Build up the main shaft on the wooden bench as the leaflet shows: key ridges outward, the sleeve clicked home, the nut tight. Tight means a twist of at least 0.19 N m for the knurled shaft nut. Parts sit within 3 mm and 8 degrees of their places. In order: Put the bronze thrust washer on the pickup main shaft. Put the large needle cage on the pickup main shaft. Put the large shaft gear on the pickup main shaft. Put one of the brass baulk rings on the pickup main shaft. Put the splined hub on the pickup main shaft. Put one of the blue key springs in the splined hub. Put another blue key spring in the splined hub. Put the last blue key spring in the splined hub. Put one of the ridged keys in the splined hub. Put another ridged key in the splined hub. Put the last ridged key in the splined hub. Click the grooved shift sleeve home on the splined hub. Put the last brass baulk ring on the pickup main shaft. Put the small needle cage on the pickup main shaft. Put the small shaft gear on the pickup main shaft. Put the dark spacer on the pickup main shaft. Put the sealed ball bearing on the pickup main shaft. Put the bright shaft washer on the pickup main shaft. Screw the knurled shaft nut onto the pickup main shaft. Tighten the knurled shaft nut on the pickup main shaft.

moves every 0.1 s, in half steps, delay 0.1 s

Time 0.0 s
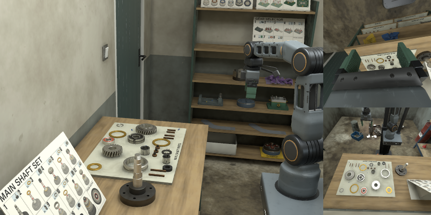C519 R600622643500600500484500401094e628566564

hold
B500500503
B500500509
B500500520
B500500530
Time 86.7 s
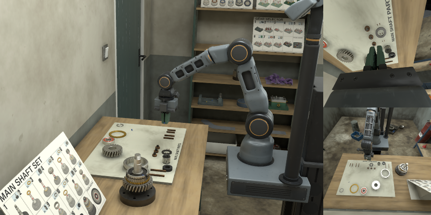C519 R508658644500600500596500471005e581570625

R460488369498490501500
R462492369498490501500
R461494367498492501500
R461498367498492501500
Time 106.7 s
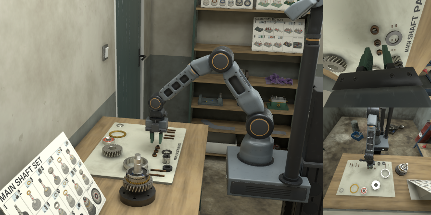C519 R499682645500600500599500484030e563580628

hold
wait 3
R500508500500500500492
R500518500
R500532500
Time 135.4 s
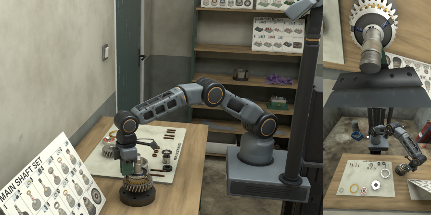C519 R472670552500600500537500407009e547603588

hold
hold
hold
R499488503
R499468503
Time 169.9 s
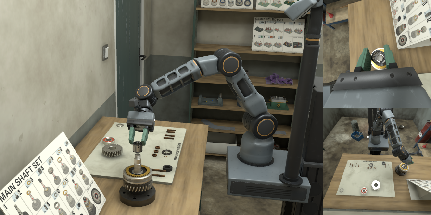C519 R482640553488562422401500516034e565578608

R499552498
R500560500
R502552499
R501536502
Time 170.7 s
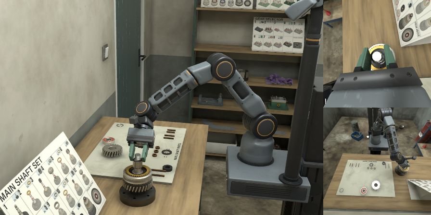C519 R482658553488561422401500516034e558583607

R501514502
hold
hold
R500500500
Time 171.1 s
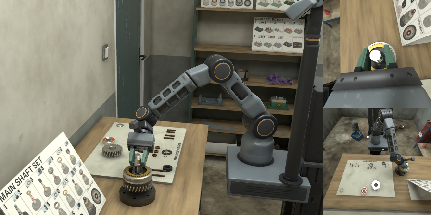C519 R482661553488561422401500516034e557584607

hold
hold
hold
R500500500500500500513
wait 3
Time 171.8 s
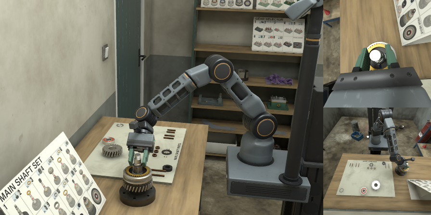C519 R482661553488561422401500516044e557584606

hold
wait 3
R503492514
R504484531
R503474561
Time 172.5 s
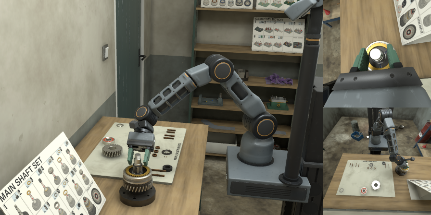C519 R482660554488561422401500516047e557584607

R498468587500500500540
R484474610500500500540
R467486621500500500540
R451500623502502499540
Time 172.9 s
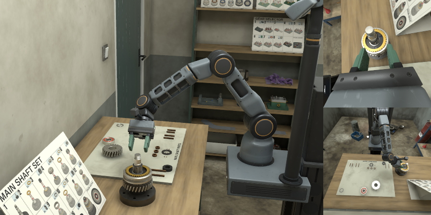C519 R481655573487561422401500516047e560581614

R445508621500506500540
R440516619500510500536
R437522616500512500500
R434530613500512500500
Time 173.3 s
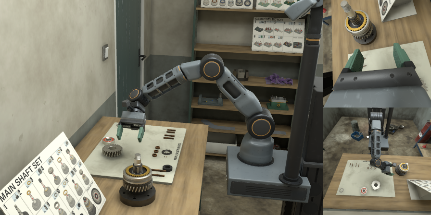C519 R469657599484561423402500521080e553587624

R433536611500514500500
R433544607500514500500
R435550602500512500500
R443562588500508500500
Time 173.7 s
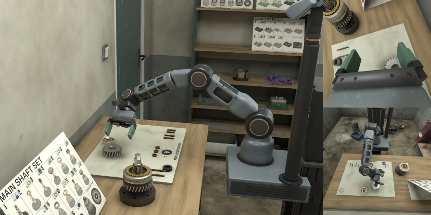C519 R456665622477561424404500529094e544601635

R453566571500506500500
R471558540
R486540514
R496520501
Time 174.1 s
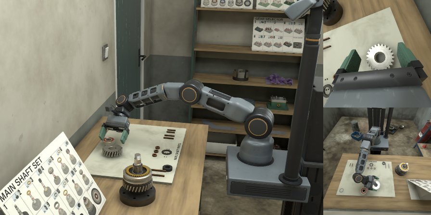C519 R448677634475561425405501532094e536620643

R498508501
hold
hold
hold
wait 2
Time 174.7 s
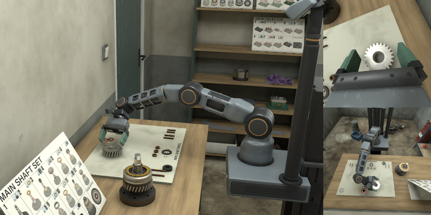C519 R448678634475561425405501532094e536622643

R501508497
R502518495
R500530496
R500536496
R499532498
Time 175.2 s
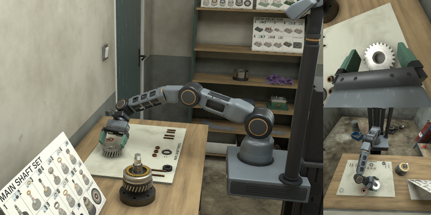C519 R448682634475561425405501532094e535624643

R500520500
R501510502
hold
R500500500
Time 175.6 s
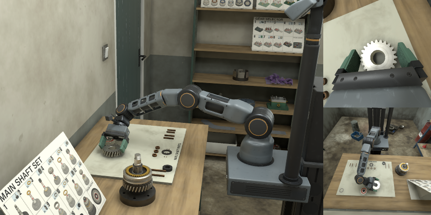C519 R448687633475561425405501532094e535626643

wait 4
R500500500502500499460
R500500500502500499460
R500500500500500500460
hold
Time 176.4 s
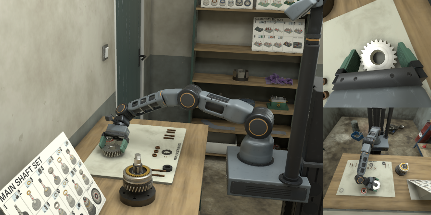C519 R448687633475562426405501532094e535626643

hold
R500500500501500502490
R500492500501500502490
R500478500500500500490
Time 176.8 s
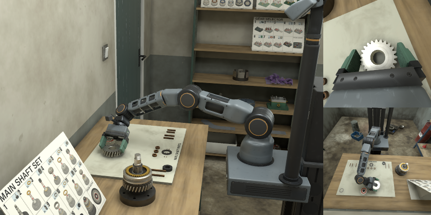C519 R448687633475562425405500532091e535626643

R502448495
R508410484
R518384465501496502500
R526382442501492502500
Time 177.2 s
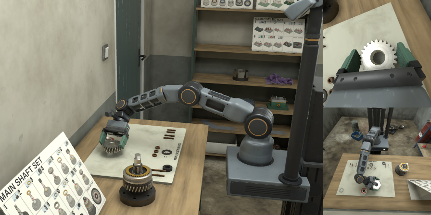C519 R448678632475562426405501533091e536619642

R533392422498488501500
R541404408498488501500
R545414402500488500500
R549420396500486500500
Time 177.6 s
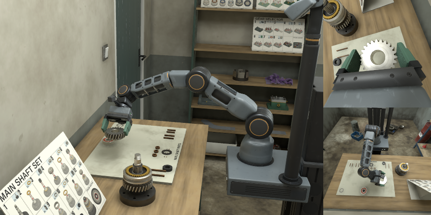C519 R455657617480562424403500526091e543601634

R551430391498486501500
R549438387498490501500
R551444387500492500500
R552450384
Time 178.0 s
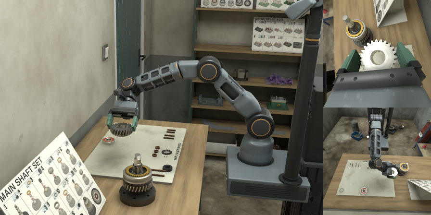C519 R464644594486562423402500518091e552588624

R553458381
R553468380
R551484387
R547504397
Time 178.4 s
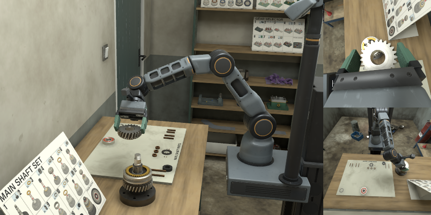C519 R475636569487562423401500516091e561580614

R534518424
R518524460
R506518489
R501508502
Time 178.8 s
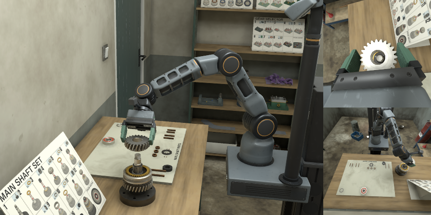C519 R482640552488562423401500516091e565578608

R501500502
hold
hold
hold
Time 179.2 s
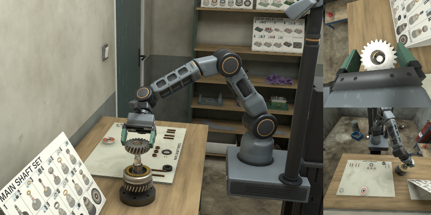C519 R482642552488562423401500516091e564579608

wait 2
R501494504498500501500
R501496504
R501506504
R501520504
R501540504
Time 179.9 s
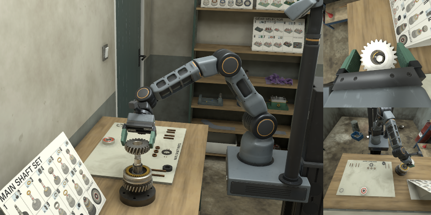C519 R482643552487562422401500516091e564579608

R501554504
R503548503
R503534503
R503522503
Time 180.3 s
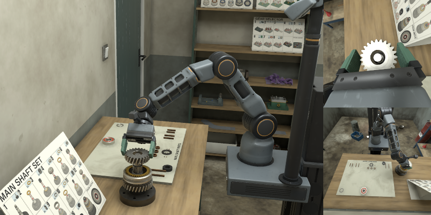C519 R482653553488562422401500516091e560582607

R501522504
R501524502
R501524502
R501516504
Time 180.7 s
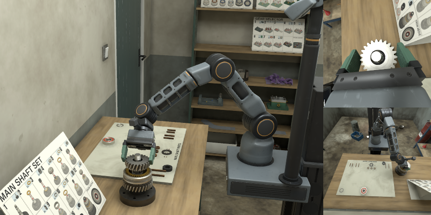C519 R482659553487562422401500516091e558583607

R501510504
hold
R501498502
hold
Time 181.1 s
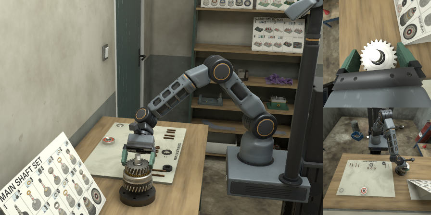C519 R482663553488562422401500516091e556585606

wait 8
R503498501500498500510
hold
hold
hold
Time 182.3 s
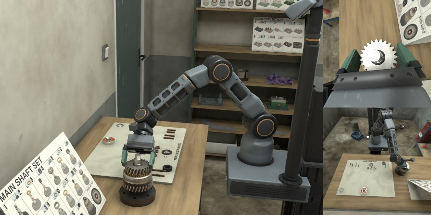C519 R482663553488562422401500515091e556585606

hold
hold
hold
hold
hold
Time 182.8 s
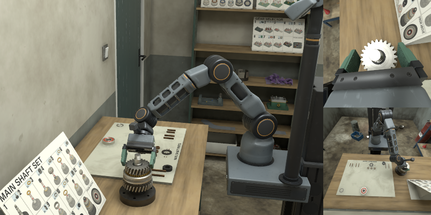C519 R482663553488562422401500515094e556585606

hold
hold
R500502500
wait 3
R501492513
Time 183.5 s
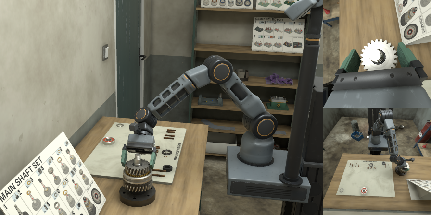C519 R482663553488562422401500515094e556585606

R504484531
R510472563500504500500
R517468590500506500466
R524472613500510500500
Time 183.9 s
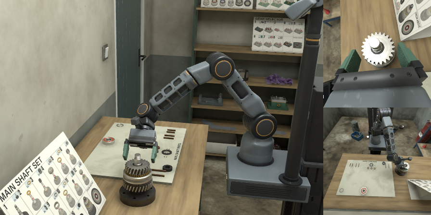C519 R484659562487562422401500517094e559582609

R530482624500516500500
R535494628500522500500
R539502629500526500500
R539512629500530500500
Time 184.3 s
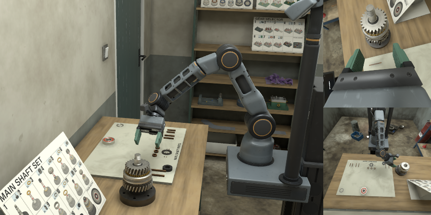C519 R490656587477561424404500529069e568576619

R540518631502532499500
R541524628502532499500
R540530626502530499500
R541540624501526497500
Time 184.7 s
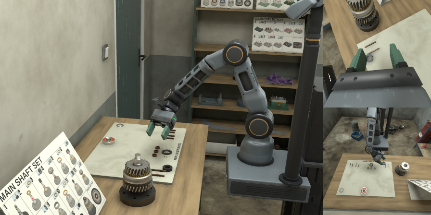C519 R499660613460561432413500550060e577572627

R542550619499522498500
R537562604500516500500
R531568582502510499500
R518560549502506499500
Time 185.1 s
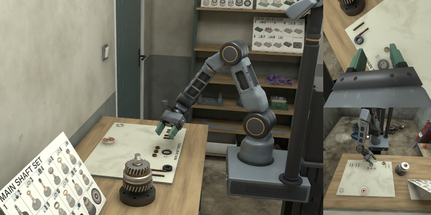C519 R507670636451561437421500561060e577574636

R507544523
R502524506
R501510502
hold
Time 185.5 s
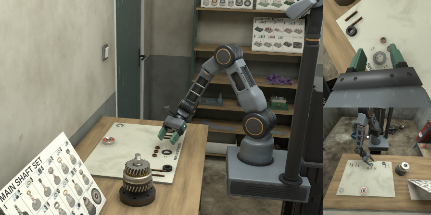C519 R509678641450561439422500563060e572578643

hold
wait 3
R500512500
R500526500
R499544498
